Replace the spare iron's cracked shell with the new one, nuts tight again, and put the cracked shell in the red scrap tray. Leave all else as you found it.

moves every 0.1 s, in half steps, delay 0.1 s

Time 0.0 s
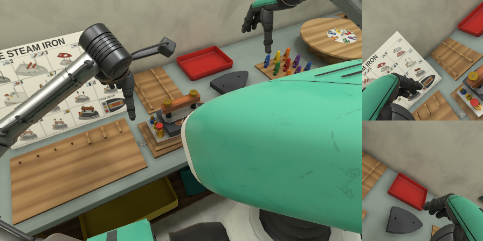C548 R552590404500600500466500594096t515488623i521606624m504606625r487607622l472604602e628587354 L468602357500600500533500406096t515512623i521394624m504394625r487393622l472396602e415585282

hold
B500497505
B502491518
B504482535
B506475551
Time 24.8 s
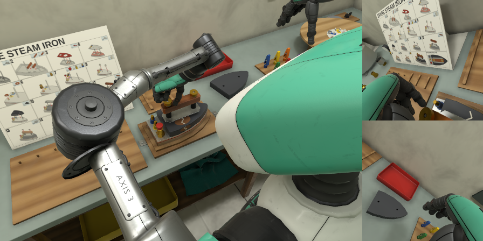C548 R581590413500600500453500588096t515488623i521606624m504606625r487607622l472604602e655592362 L490628382495600501591505459018t515477625i515429626m506457574r490460566l479461559e460569303

L500500500500626500500
L498500499502620501500e426530413
L498498499503614499500
L496496499501606498500
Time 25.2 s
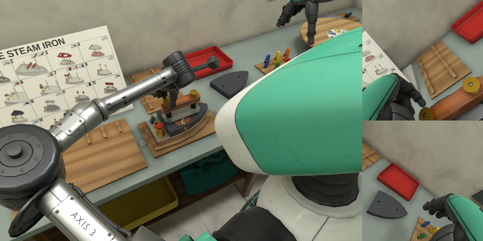C548 R581590413500600500453500588096t515488623i521606624m504606625r487607622l472604602e655592362 L490629382497600504527505404018t515477625i515429626m506457574r490460566l479461559e445575287

L496498499501598498500
L497500501503592499500
L499500504501590498500
L497500503501592498500e504580531
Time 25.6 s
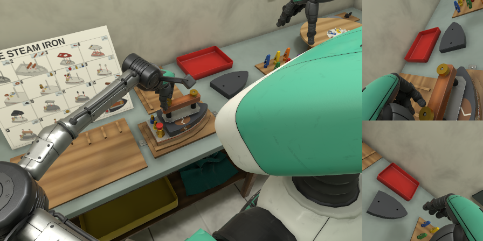C548 R581590413500600500453500588096t515488623i521606624m504606625r487607622l472604602e655592362 L490629382500600505460504409018t515477625i515429626m506457574r490460566l479461559e441585283

L497500501499598497500e519592549
L498504499499608497500
L500500500499606497500
L503498499501568498500
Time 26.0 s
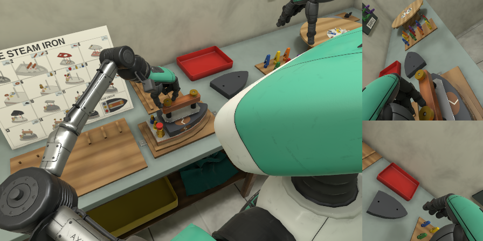C548 R581590413500600500453500588096t515488623i521606624m504606625r487607622l472604602e654592362 L489628382505600502406505466018t515477625i515429626m506457574r490460566l479461559e448598296

hold
hold
hold
L501500503t500495500i500505500
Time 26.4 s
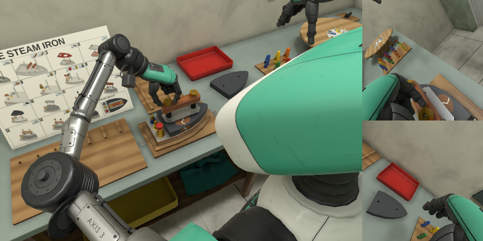C548 R581590413500600500453500588096t515488623i521606624m504606625r487607622l472604602e654592362 L490628382505600502403506476018t515477625i515429626m506457574r490460566l479461559e450598299

L502500505t500494500i500506500
L502500505t500494500i500506500
Lt500494500i500506500
Lt500495499i500505499r500499499
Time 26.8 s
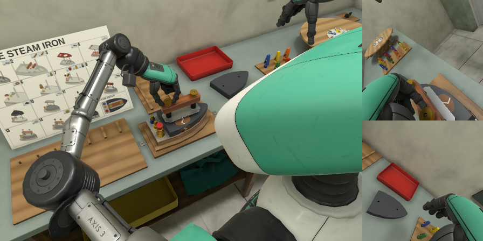C548 R581590413500600500453500588096t515488623i521606624m504606625r487607622l472604602e654592362 L490628383505600502403505476012t516473625i515435626m506457574r490460566l479461559e450598299

Lt500488496i501510496m500500497r500500498l500500498
Lt501483494i503516494r500500497l501500497
Lt501482494m500500497r500500497
L500498500500474500500i503516495m500500497r500500497l501499497
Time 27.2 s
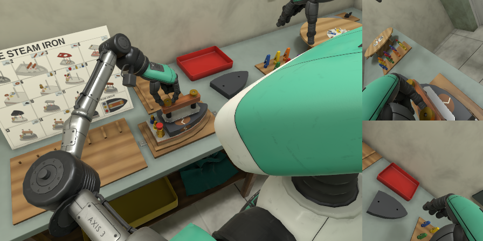C548 R581590413500600500453500588096t515488623i521606624m504606625r487607622l472604602e654592362 L490629383505600502403505476009t516471624i516437625m506457571r490460563l479461557e450598299

L501498498499430502500i502516495m500500497r500500497
L501498498500400500500m500500497r500500497l500500498e450482425
L499496497503396499500m500500497r500500497l500500498
L501496498501400498500
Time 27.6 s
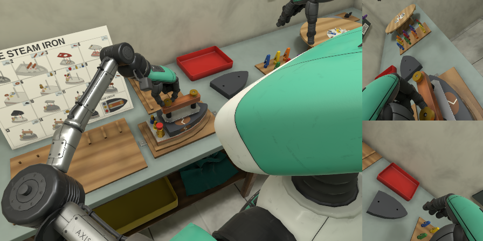C548 R581590413500600500453500588096t515488623i521606624m504606625r487607622l472604602e654592362 L490629383503600503427504432009t514471624i516437625m506457568r490460560l479460554e442595287

L501496498501402498500t503483495m500500497r500499497l500499498
L503496499501400498500
L503496499500396500500t504483495m500500497l500499498
L503496499500392500500
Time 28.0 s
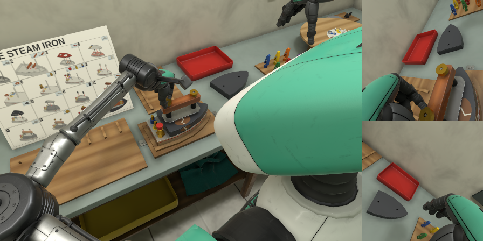C548 R581590413500600500453500588096t515488623i521606624m504606625r487607622l472604602e654592362 L490629382501600505488505401009t514470624i516437625m506457565r490459557l479459552e441587285

L502496501500386500500t505483495m500499498r499499499l500499499
L502496501500382500500
L502496501499380502500
L502496501499380502500m500499500r500498499e583480590
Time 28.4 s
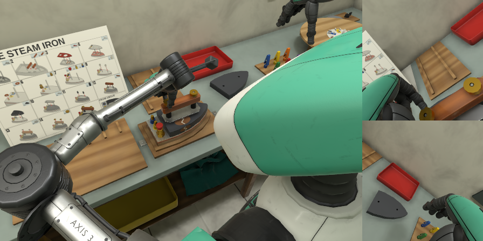C548 R581590413500600500453500588096t515488623i521606624m504606625r487607622l472604602e654592362 L490629382498600504563505423009t514471624i516437625m506456563r490459556l478458551e451583299

L503498499497380501500e595454579
L503496499497380501500t504483495i502514495e602460573
L501496498497410501500t502492498i501507498r500501500
L501498498497456501500t500501500i500501500m500501500
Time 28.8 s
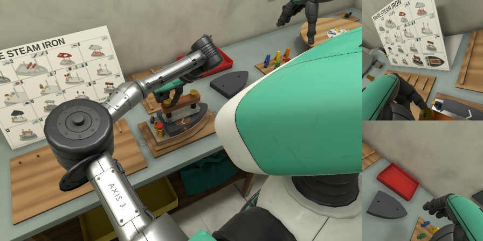C548 R581590413500600500453500588096t515488623i521606624m504606625r487607622l472604602e654592362 L490628382495600501600505494010t515471624i515437625m506455563r490457556l478458551e468577313

Li500499500
Lt500502500i500499500
L503498499498498499500t500502500i500498500
Lt500503500i500497500
